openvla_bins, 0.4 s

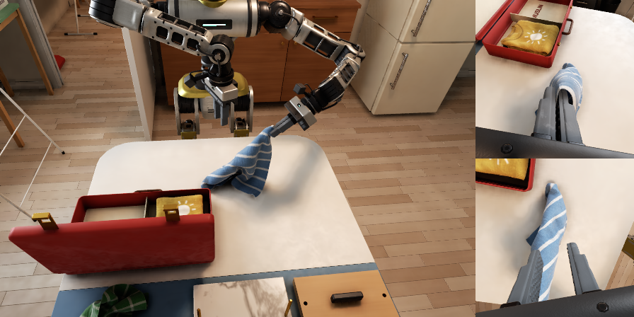R -49 -121 938, -3 73 68, -50 -61 62, 30. L 112 -82 977, -79 59 19, -23 -56 80, 2. Base. Camera 841, 3 -73 -68

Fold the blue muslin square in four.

114 123 125 117 112 115 85 134 120 116 113 158 108 7 128 128 128
